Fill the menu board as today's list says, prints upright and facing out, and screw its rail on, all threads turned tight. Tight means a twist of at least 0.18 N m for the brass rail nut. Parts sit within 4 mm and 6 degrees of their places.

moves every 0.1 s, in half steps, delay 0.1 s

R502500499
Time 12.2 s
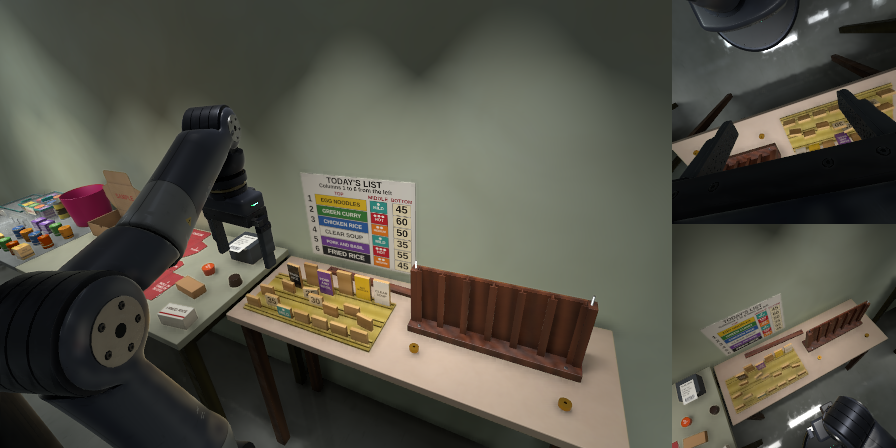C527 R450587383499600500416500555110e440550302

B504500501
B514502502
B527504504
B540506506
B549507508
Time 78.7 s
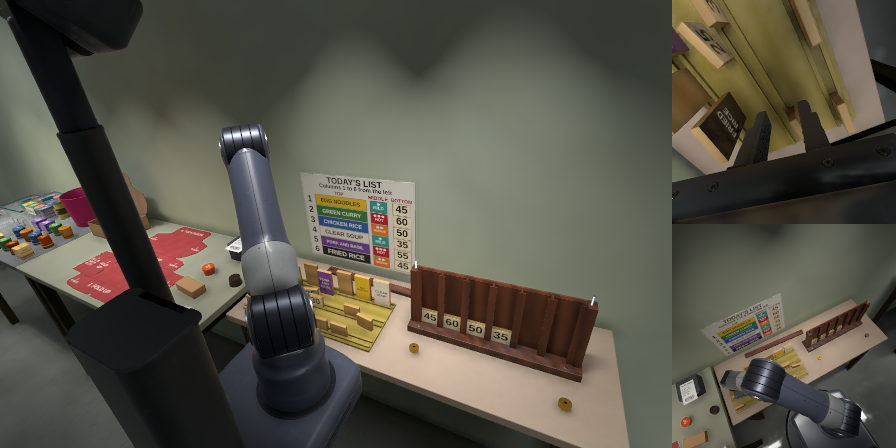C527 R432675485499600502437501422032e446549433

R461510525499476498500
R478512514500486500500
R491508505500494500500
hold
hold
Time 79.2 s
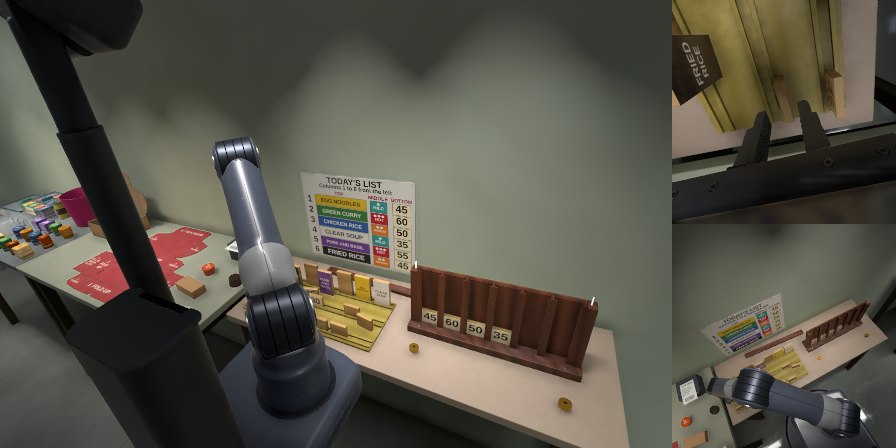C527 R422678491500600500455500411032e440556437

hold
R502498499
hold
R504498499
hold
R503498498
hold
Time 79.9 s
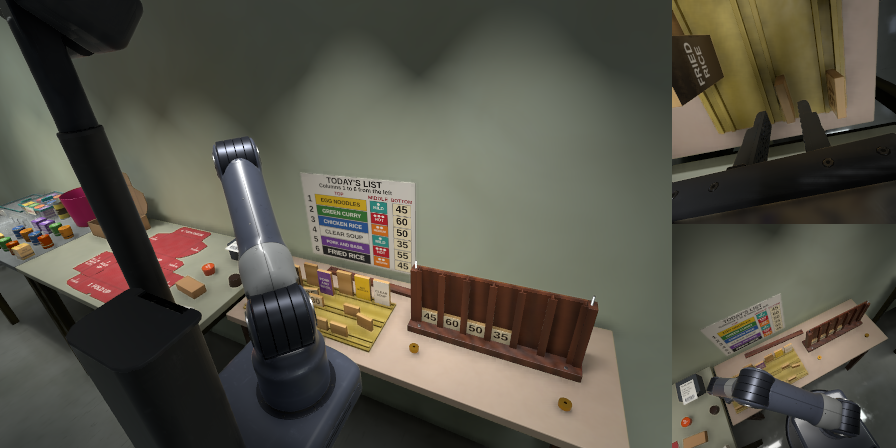C527 R422678491500600500455500411032e441556437

hold
R500510497500500500490
R499522498
R499532498
R500532500
R500532500
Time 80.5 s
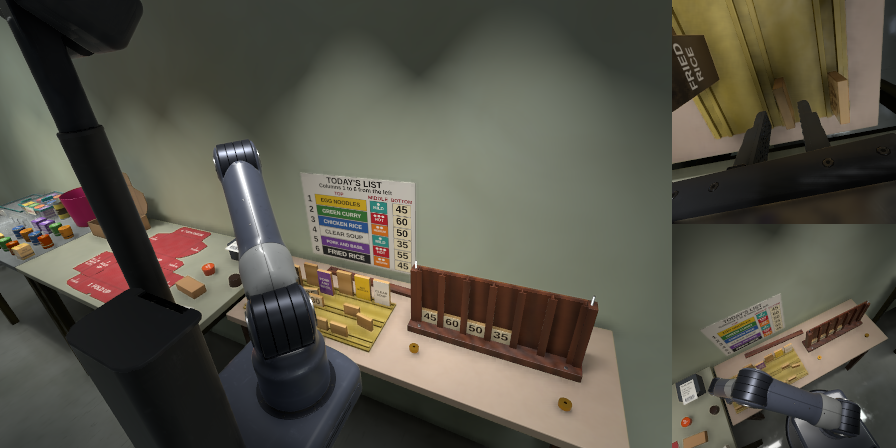C527 R422682491501600500454500411032e440558439

R502524499
R500512497
hold
hold
R502498499500500500478
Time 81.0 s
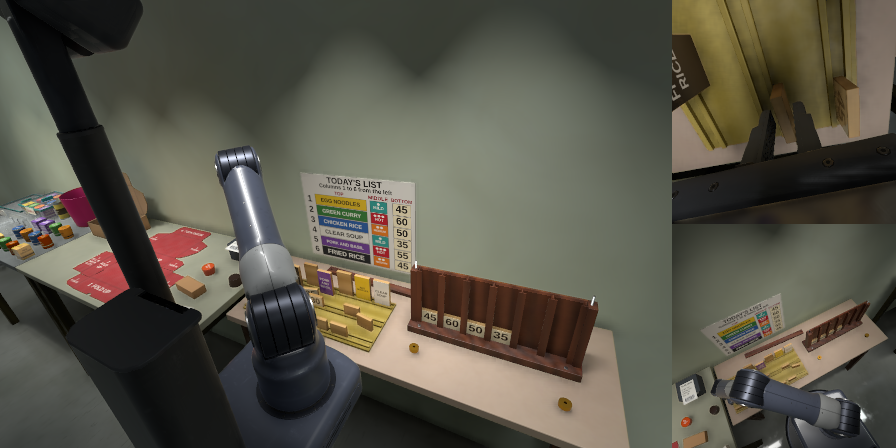C527 R422688491501600500454500411022e439562441

hold
hold
hold
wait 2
R502482499
R503464498
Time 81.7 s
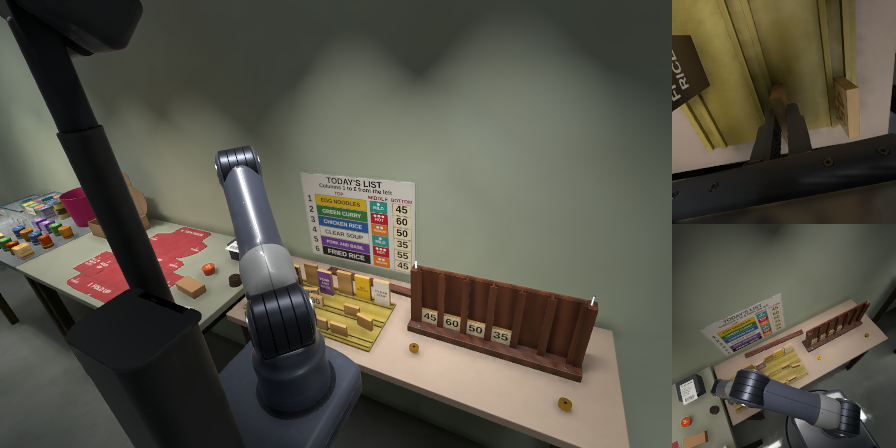C527 R422688491500600500454500411010e439562441

R514440492501508502500
R531426481500520500500
R557434466500538500500
R579452452500552500500
R590462446500560500500
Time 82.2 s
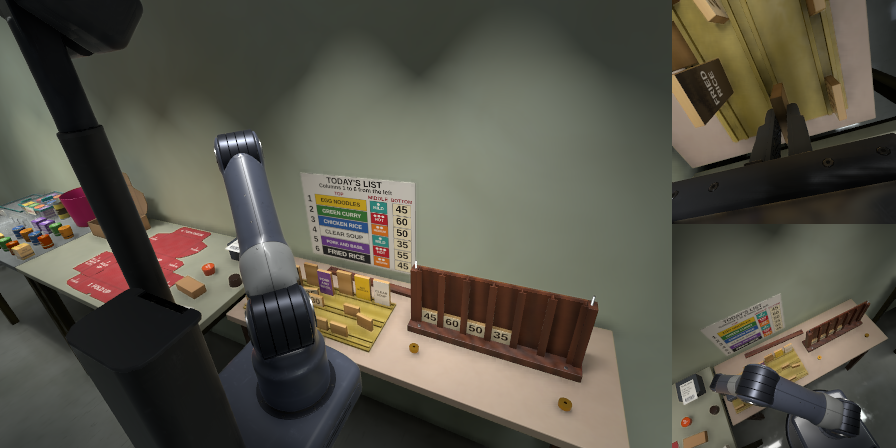C527 R428673488500600500441500419010e445550433

R591464448500562500500
R593464447500562500500
R593464447498560501500
R593464447498562501500
R594464445499562498500
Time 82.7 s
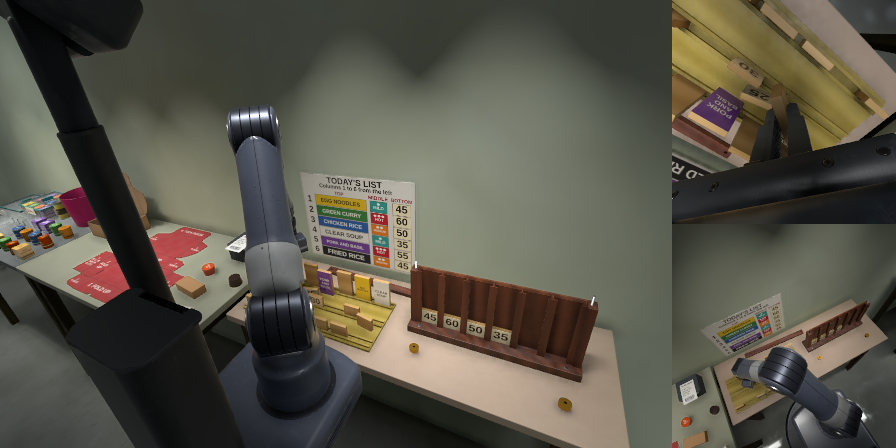C527 R453663474500600500407500464010e459537421

R594464445499562498500
R594464445500562500500
R593464447500562500500
R591464448499560498500
R593464447499562498500
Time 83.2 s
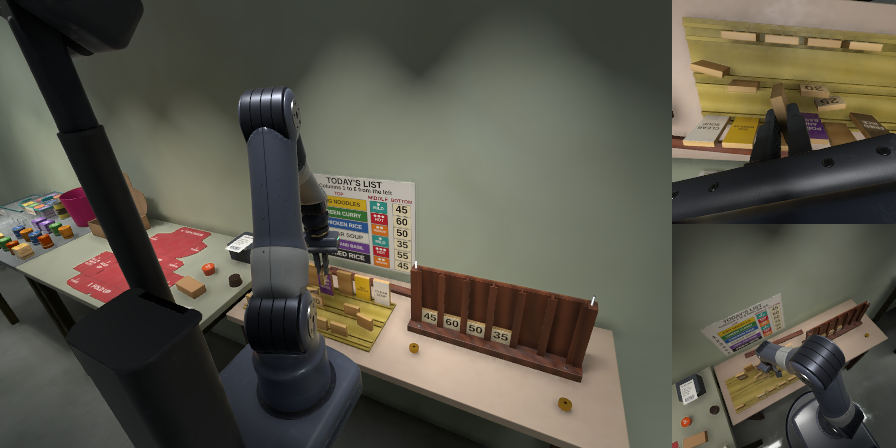C527 R478654459499600501402499522010e470529406

R593464447499562498500
R594464448499562498500
R594464448499560498500
R594464448500562500500
R592464449500560500500
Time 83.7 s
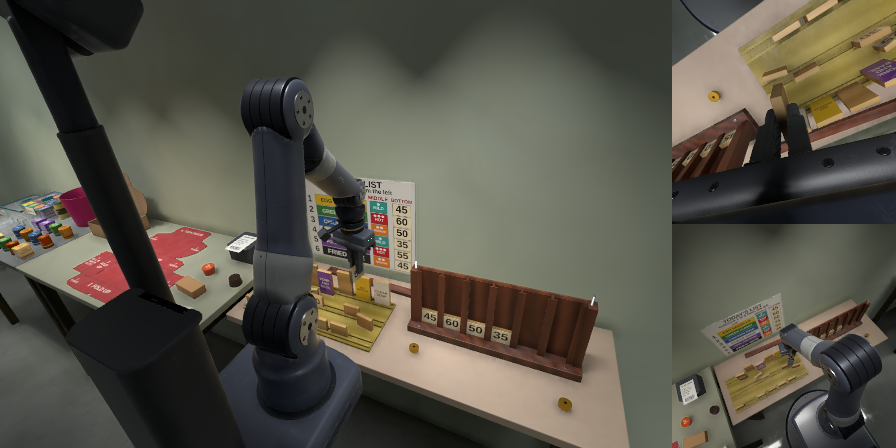C527 R503644445500600500431500572010e476525392

R593466451499558498500
R596468451499556498500
R602472452499554498500
R603476454499552498500
R600480456499548498500
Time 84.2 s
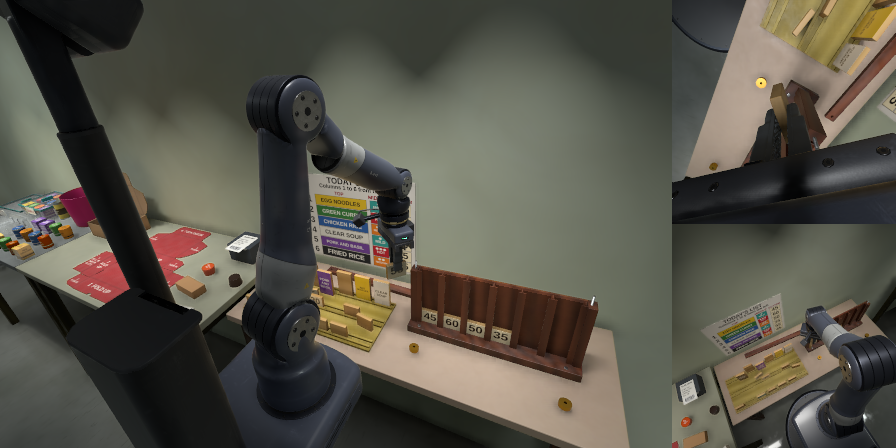C527 R528635432499600500478500598010e481524385

R604482458499544498500
R604486461499540498500
R605490462500538500500
R606494464502534499500
R604498465500530497500
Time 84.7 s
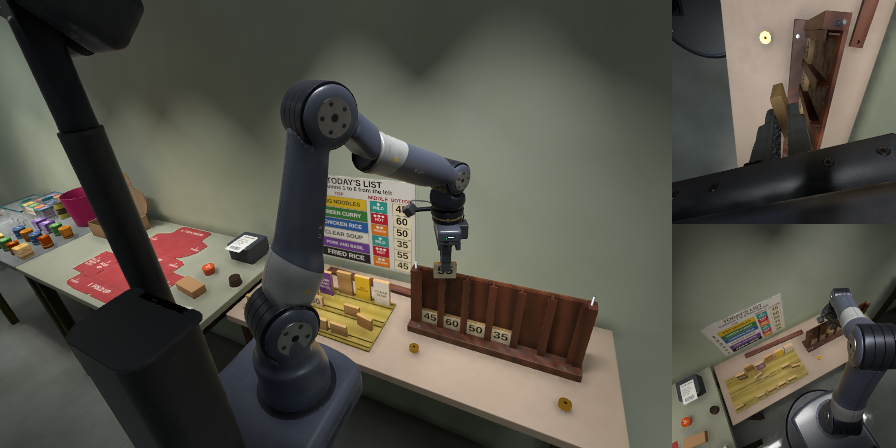C527 R556631421499600500520500598010e494527386

R606500467499528498500
R608504470499524498500
R609508472499522498500
R602510475500518500500
R591510478500512500500
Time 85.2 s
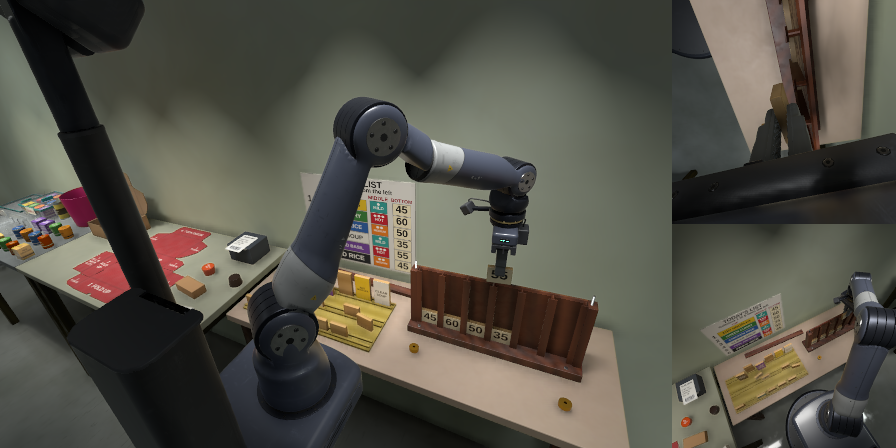C527 R585632412500600500543500590010e513537387

R575510483500508497500
R551508488
R531504494
R513500497500500500500
hold
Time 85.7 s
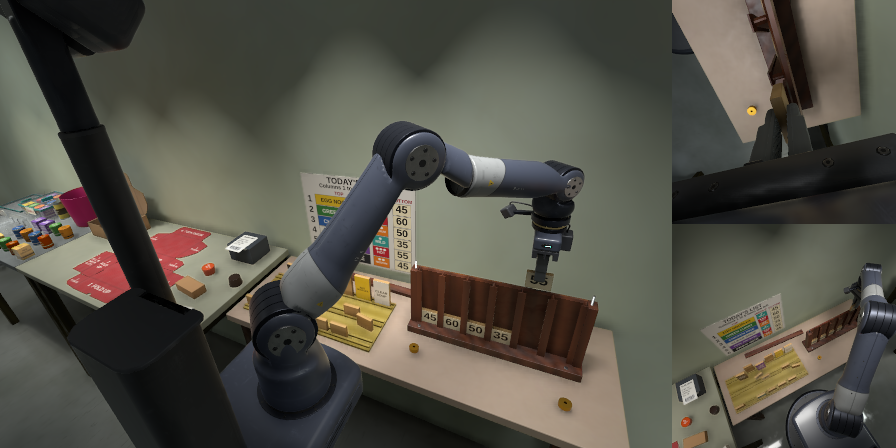C527 R603635408500600500549500587010e526547387

hold
hold
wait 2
R497500500
R494500499
hold
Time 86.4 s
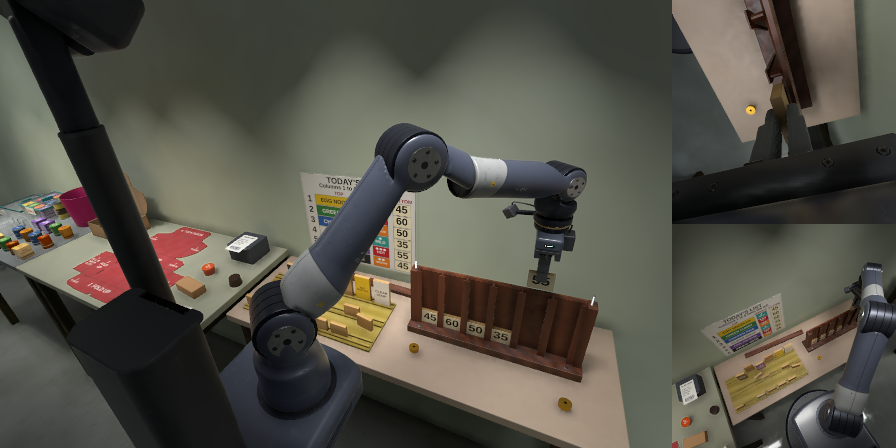C527 R604635408500600500549500587010e526548387

R497498500
hold
R499500498500500500507
R499512498
R497526500
R497534500
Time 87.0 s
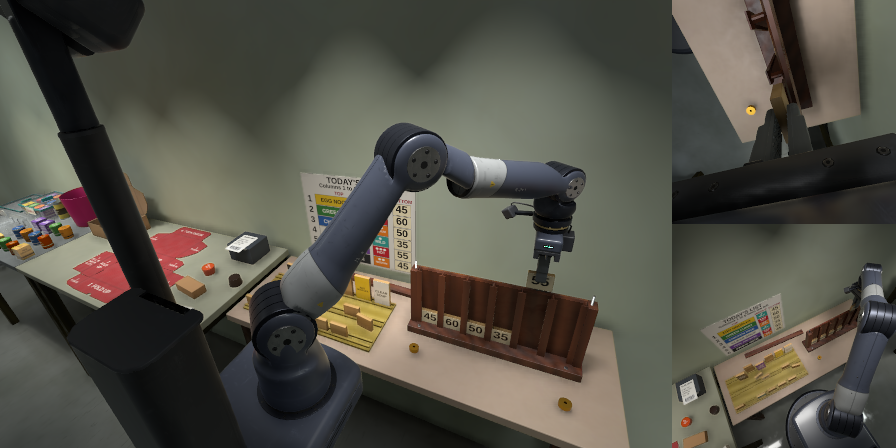C527 R603636408500600500549500587010e527548387

R500532500
R501526502
R501520504503500498500
R502510509512500493500
R504500512523500487500
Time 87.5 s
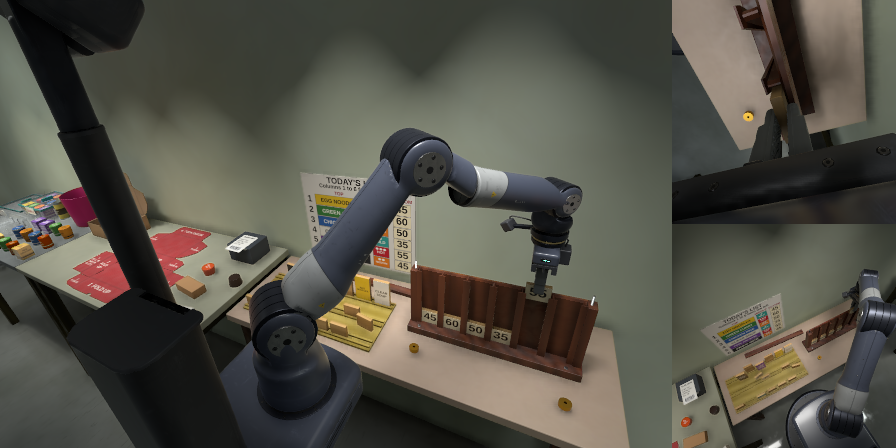C527 R603644408500600500550500587010e529550387

R507496515531500481500
R508494517536498478507
R508492517540498477500
R508492517540498477510
R505492516540498477506
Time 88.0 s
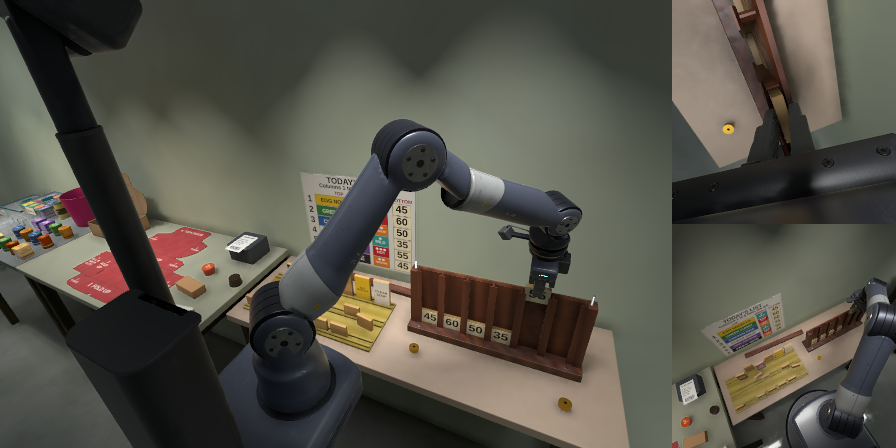C527 R604644409513596523548473584014e524544381

R500496507540500480500
R502496509538500481500
R500496510537498479500
R500496510535496480500
R500496510537492482500
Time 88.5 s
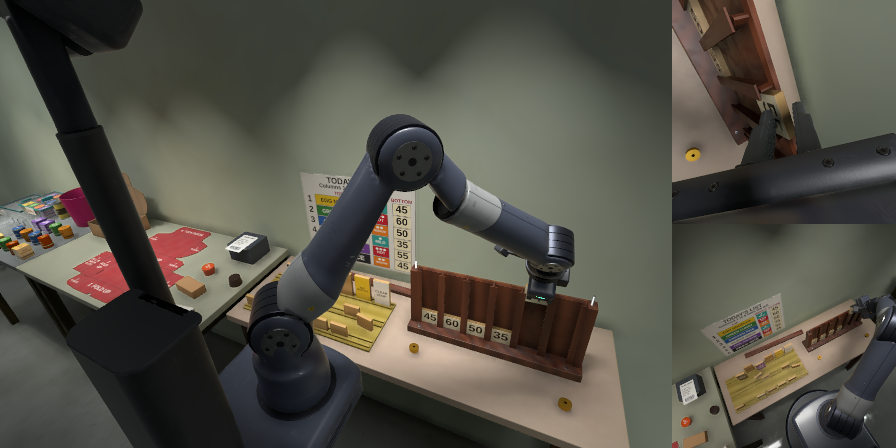C527 R604643409530579553539439569021e522541374

R499498508537490482500
R499498508537490482500
R500498510535490483500
R500498510536490485500
R500498510536490485500
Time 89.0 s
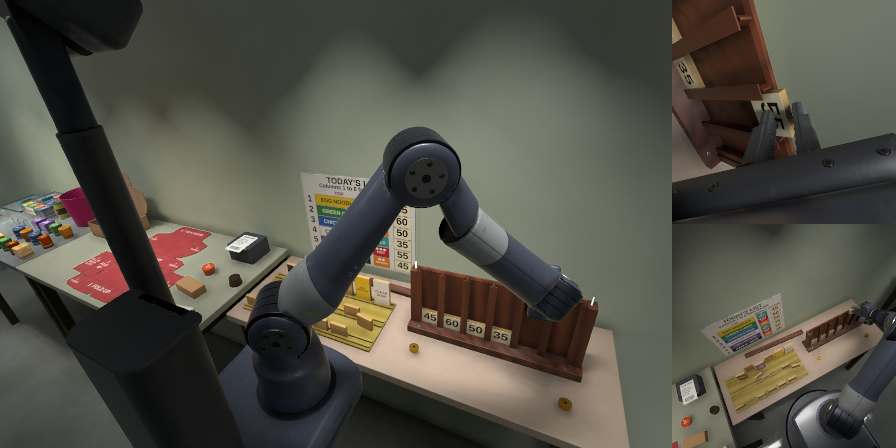C527 R604642408537551578522414546020e529548365

R502498509535490483500
R502498509527492486500
R503498510521494491500
hold
hold
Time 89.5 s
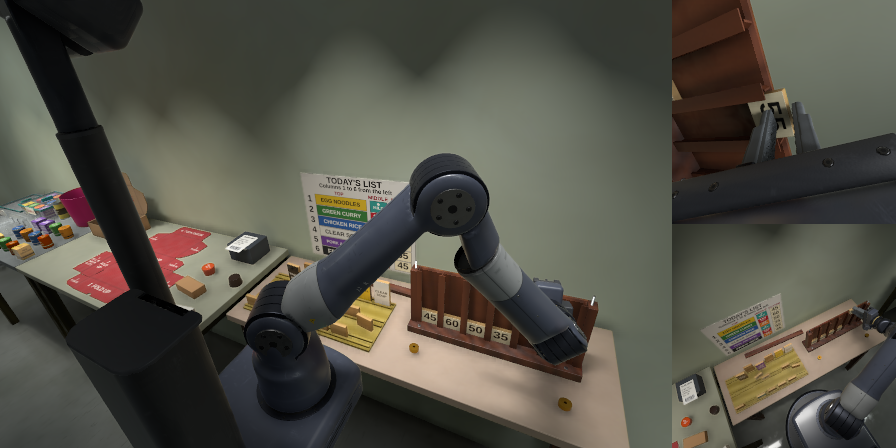C527 R603642408536528589511404526020e535555361

hold
R503508513
R501518512
R503536513502498499500
R504550512
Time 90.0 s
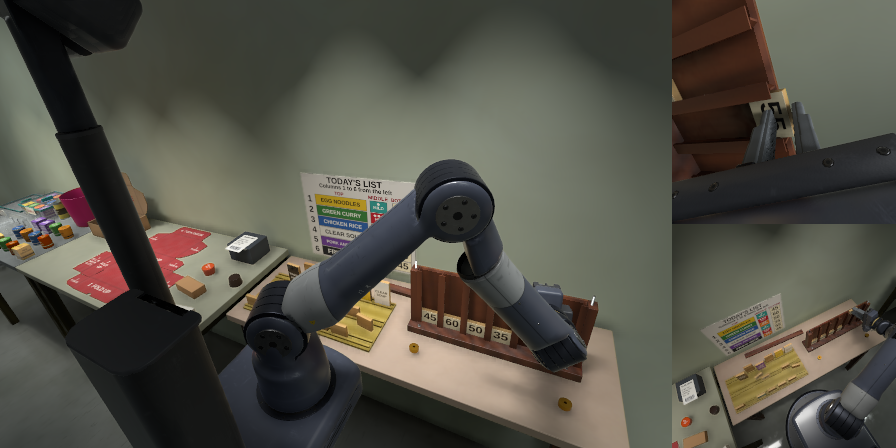C527 R603645407536527589510404525020e536557361

R504558512
R503564513
R503568513
R504570515
R505570514
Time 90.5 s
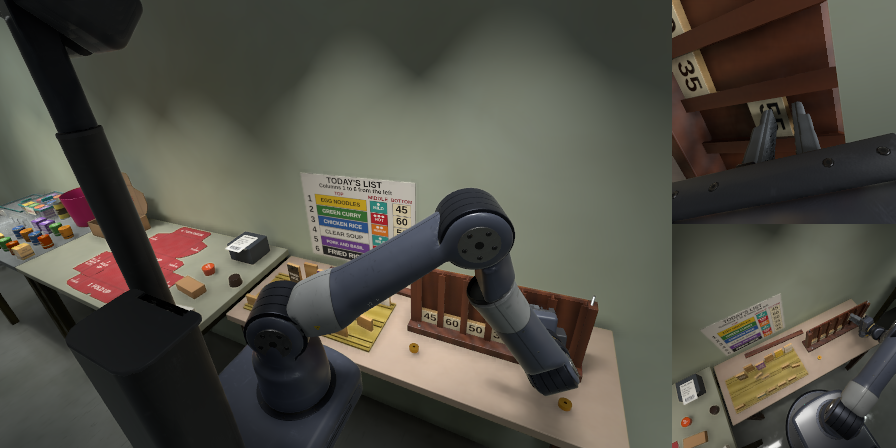C527 R603661407536526590510404524020e543568360

R505568514
R504564515
R504556515
R503544513
R504530515
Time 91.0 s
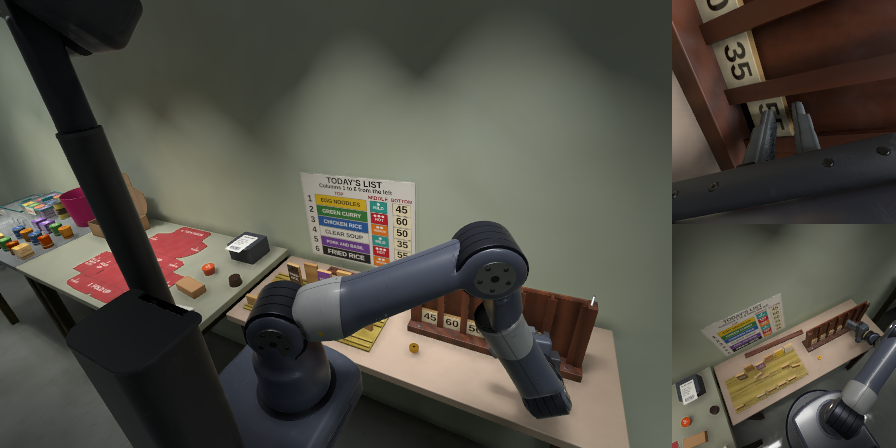C527 R603677407536527590510404525020e550582359

R503516513
hold
hold
R496496498
R483494485497498500512
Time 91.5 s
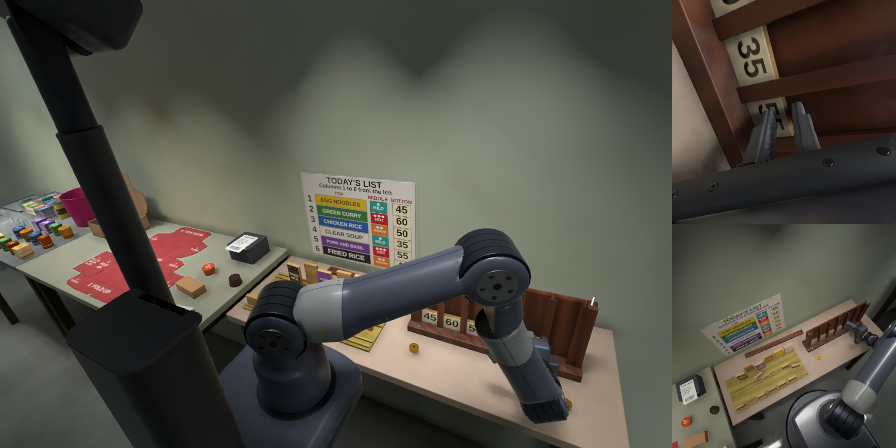C527 R603680407536527589510404525020e551585359

R456490476482492499500
R429488474463484501500
R416490489448474502500
R411494505440468503500
R405494515440462503500
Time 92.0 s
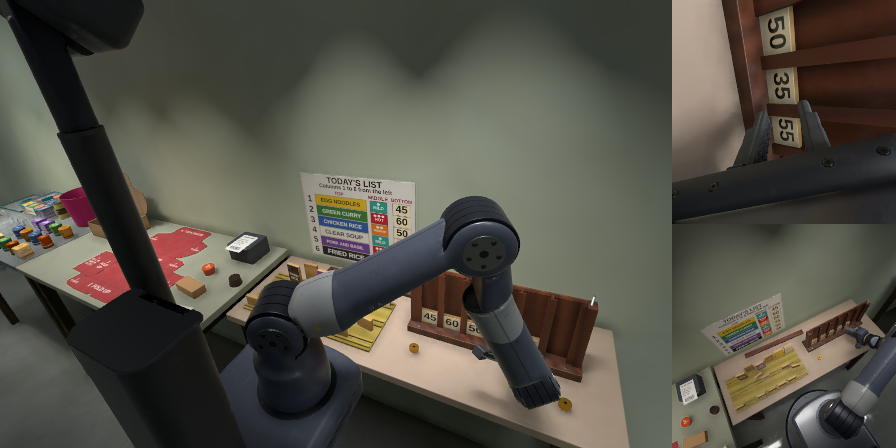C527 R588678403523552582505415553032e545571358

R401492516442458504500
R397492516446452506500
R393492519451450505500
R390492521456448506500
R387490527464444505500
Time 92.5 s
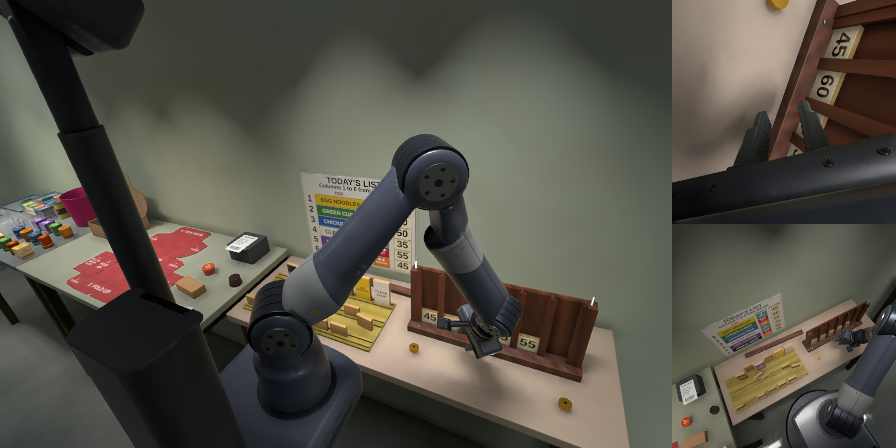C527 R560676408493586550478450583032e531550373

R389490530472446504500
R390492534478448501500
R391494538484450499500
R398494541493452498500
R399496545498452494500
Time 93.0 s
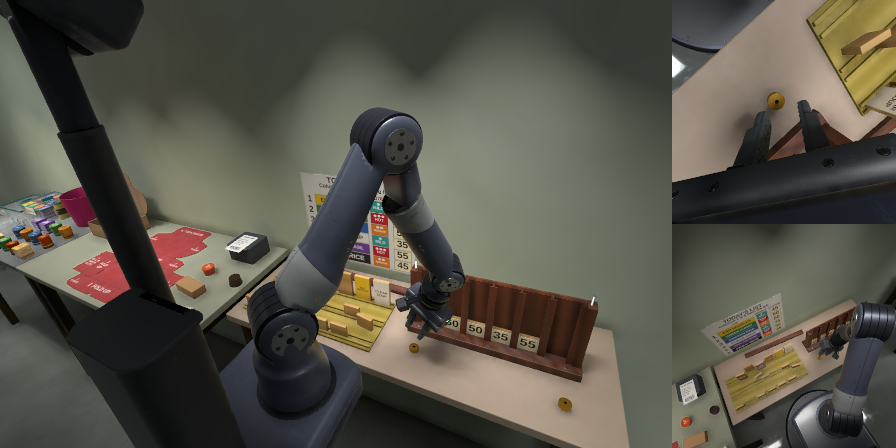C527 R531674417475594522439467572032e517541390

R400498547503456490500
R401500548506458488500
R402500550507458490500
R402498550506458488500
R405498550506458488500
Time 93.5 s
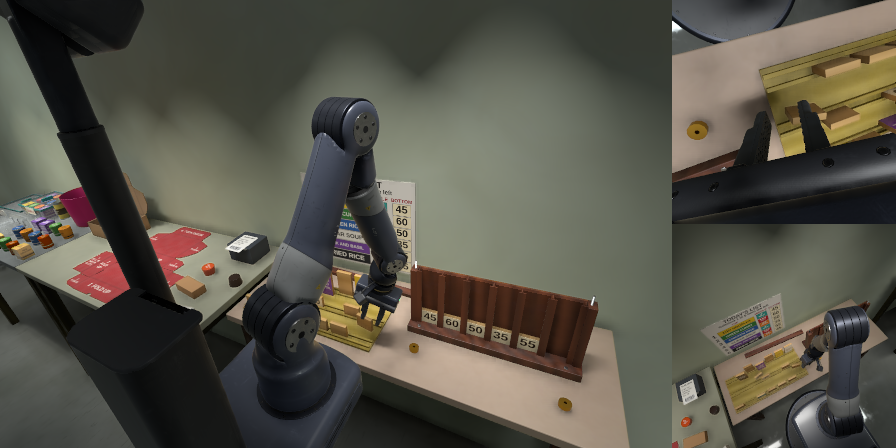C527 R504674430477596514412473540032e502536404

R403500552507456490500
R403500552507458490500
R405498550506458488500
R402498550504456489500
R403498552503456490500
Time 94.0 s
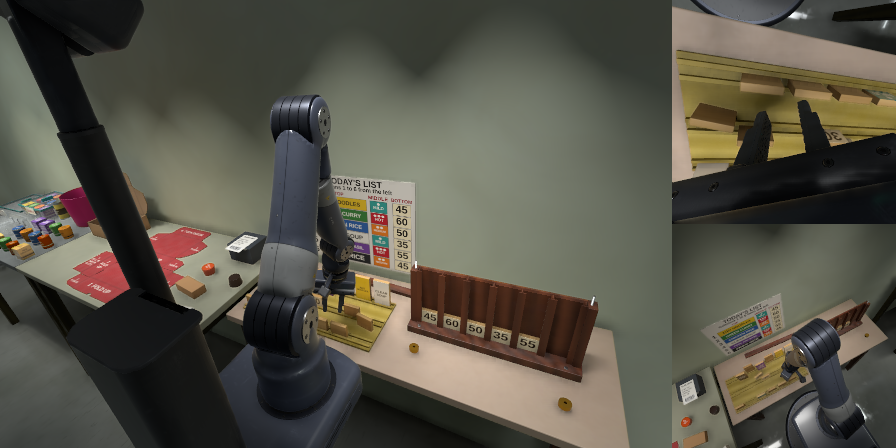C527 R477674444484598510401484500032e482535415

R403498552503458490500
R403500552503456490500
R405500550501456492500
R403498552501456492500
R405498550501458492500
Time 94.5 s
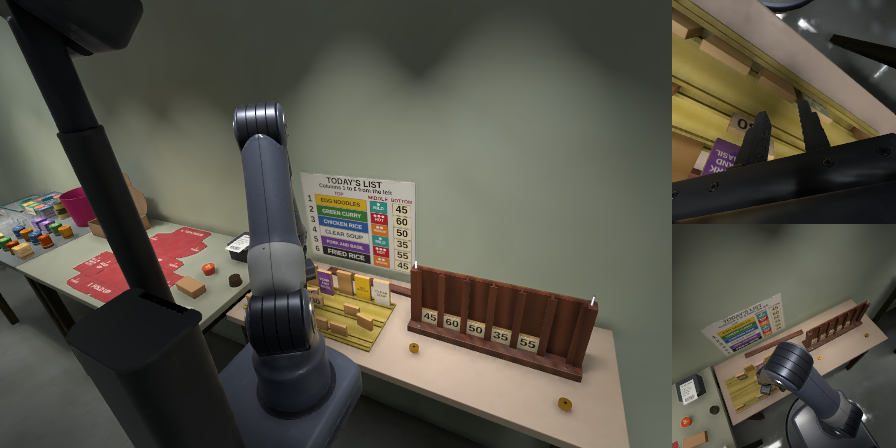C527 R451674458491599506409494459032e461537421

R405500550500458493500
R405500550500456493500
R405502548497456492500
R410504547497458492500
R422506540498464494500
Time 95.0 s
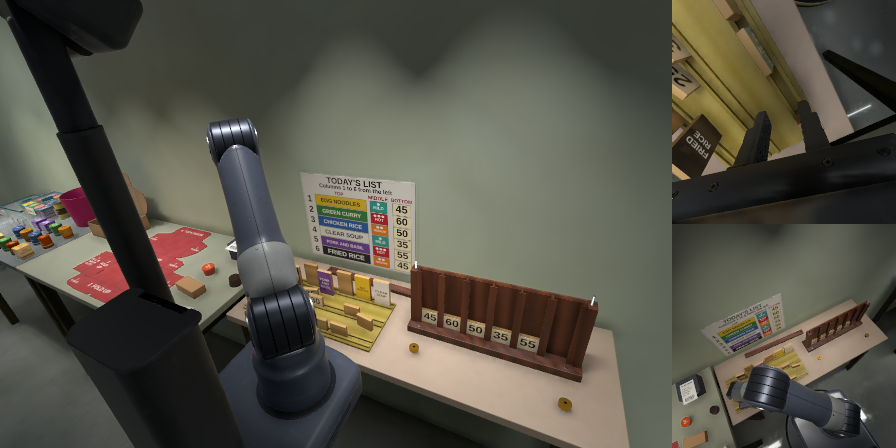C527 R425675471497600501433499426032e444544426

R439508532499472496500
R459510522499480498500
R474512512500488500500
R489508506
hold
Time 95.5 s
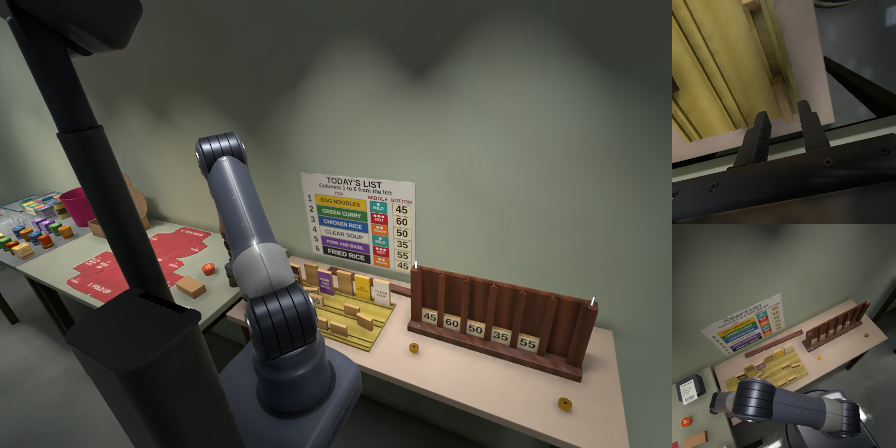C527 R412678478500600500449500414032e435551431

hold
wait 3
R503498498
hold
R503498498
hold
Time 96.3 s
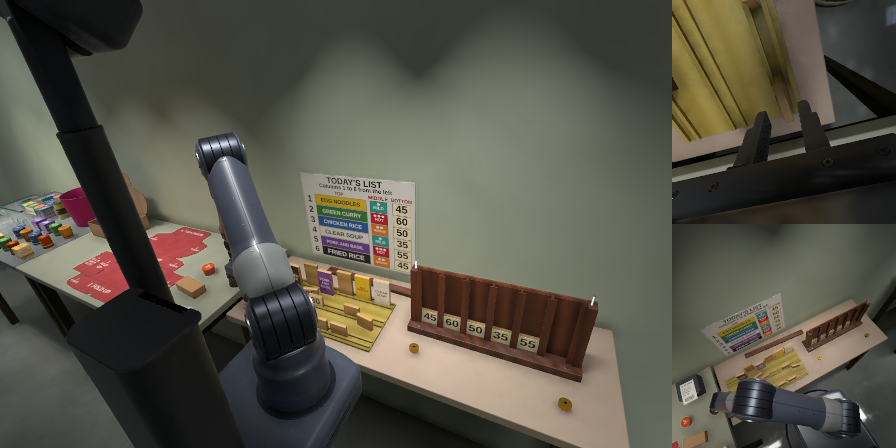C527 R412678478500600500449500414032e435552431

hold
R502510499500500500490
R500522500
R500532500
R499534498
R500532497
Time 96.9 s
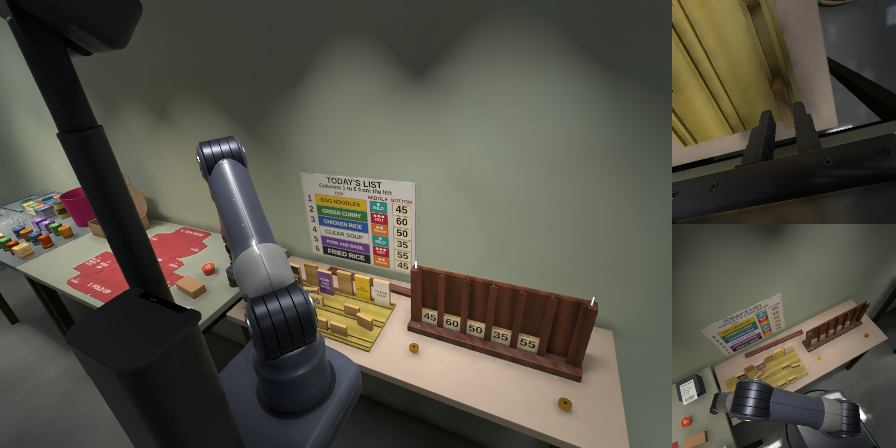C527 R412682478500600500449500414022e434554433

R502524499
R502512499
hold
hold
R500498497500500500478
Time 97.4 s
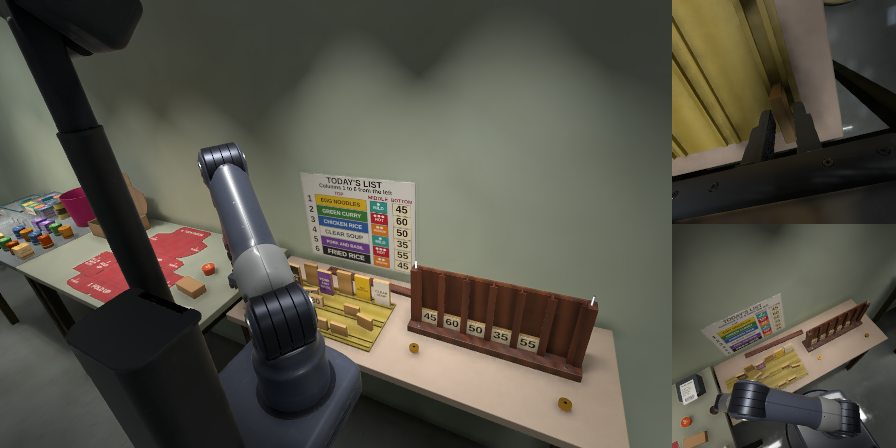C527 R412688478500600500449500414022e432558436

hold
hold
hold
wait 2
R502484499
R503464498500502500500
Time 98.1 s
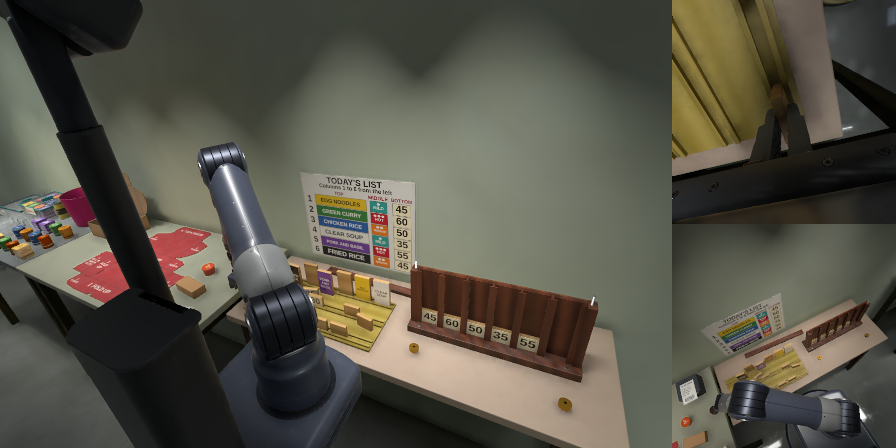C527 R412688478500600500449500414010e432558435

R515440493500508500500
R530430487500514500500
R559438475500528500500
R583456464500540500500
R595466460500546500500
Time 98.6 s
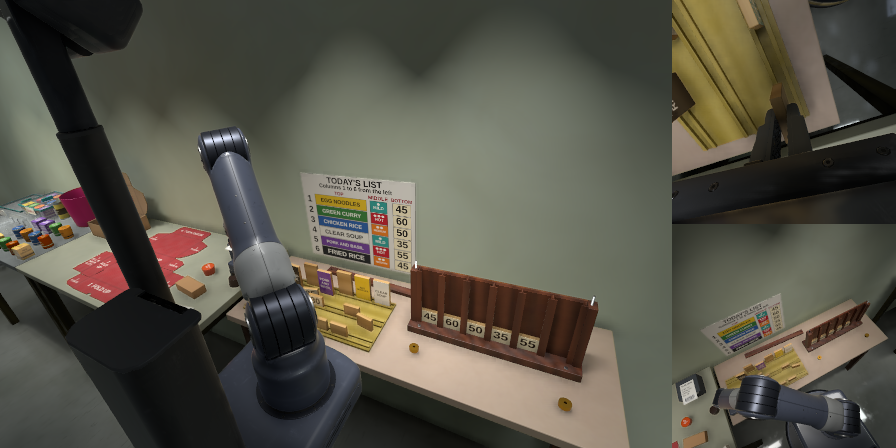C527 R419674475500600500439500421010e439547428

R595470460500548500500
R597470458500548500500
R597470456499548498500
R594470458499548498500
R595470460500548500500
